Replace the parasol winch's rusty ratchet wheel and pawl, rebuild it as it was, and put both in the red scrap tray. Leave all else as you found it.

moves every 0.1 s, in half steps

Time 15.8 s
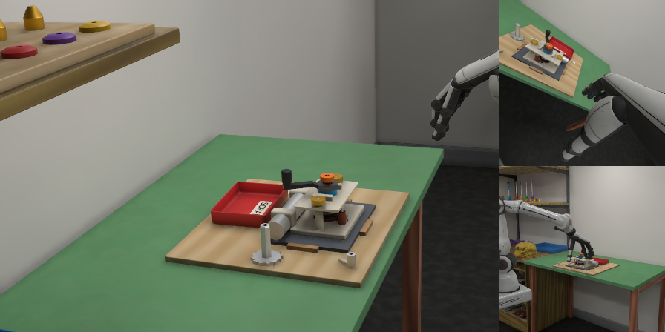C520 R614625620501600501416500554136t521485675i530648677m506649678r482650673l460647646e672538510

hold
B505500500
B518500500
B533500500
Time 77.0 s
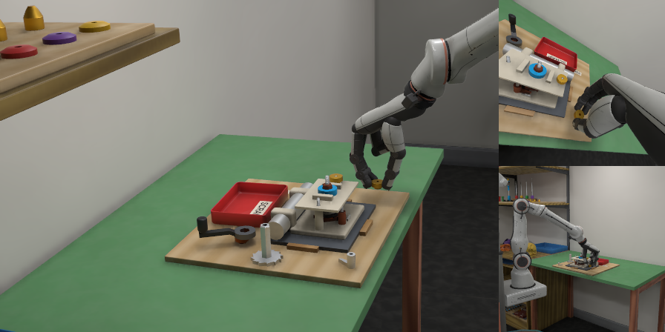C520 R565647627500600499423501563018t521547677i534586678m509587678r485561580l469559572e645537533

R502552501502510499500
R501532498
R501514498
R500506500
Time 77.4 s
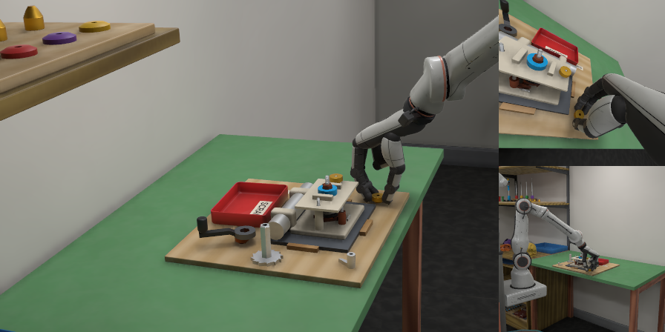C520 R565655627500600500426500567018t521547677i534586678m509587678r486561580l469559572e643538536

hold
hold
R502500499t501508498i499496499m500497499
Rt500503500i500499500m500499500
Rt500499500i500501500m500501500
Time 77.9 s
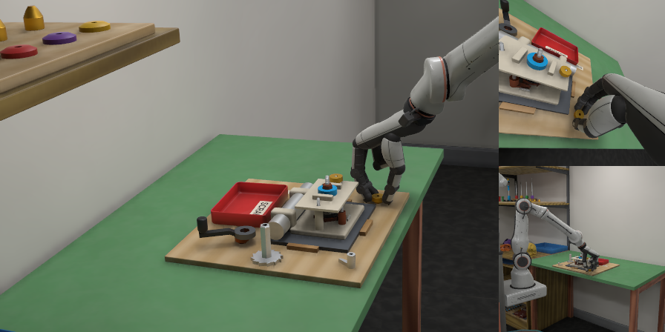C520 R565655627500600500426500567019t521547677i534587678m509588678r486561580l469559572e643538536

Rt500498500
Rt500497500i500501500m500501500
Rt500497500i500502500m500502500
Rt500492500i500506500m500506500r500499502l500499502
Rt500491500i499507500m500507500r500500505
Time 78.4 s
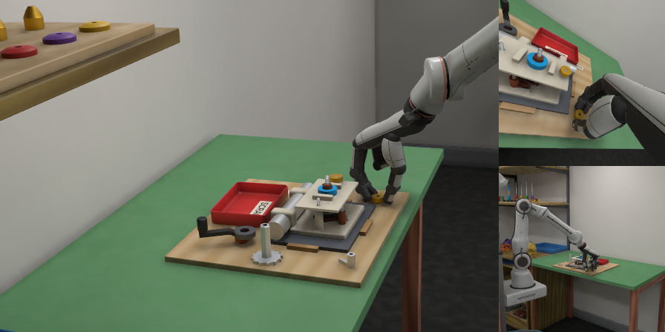C520 R565655627500600500426500567025t521544677i534590678m509591678r486561580l469559572e643538536

Rt500492500i499506500m500504500r500499506l501497507
Rt500495500m499500500r500499504l501498505
R500496500i500502500m500499500r500496506l502497505
R500482500t500501500r500497505l501498504
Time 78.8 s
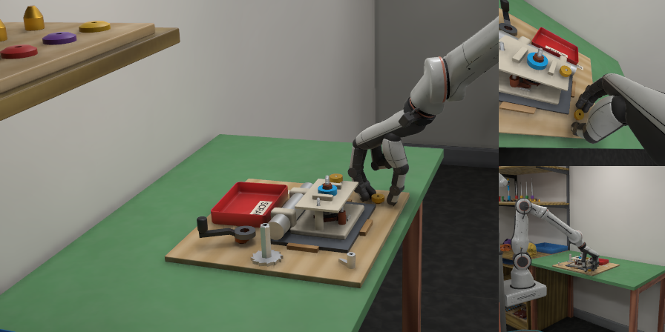C520 R565655627500600500426500567038t521536677i533596678m509594678r486559587l469555579e643538536

R498462499500502500500t500503500i500499500r500498507l501500506
R493438496500506500500t501507499i500497499m500498499r500500502l500501502
R484424491500510500500t500501500i500499500m500499500r500500502l500501502
R468424482501512498500t500499500i500499500
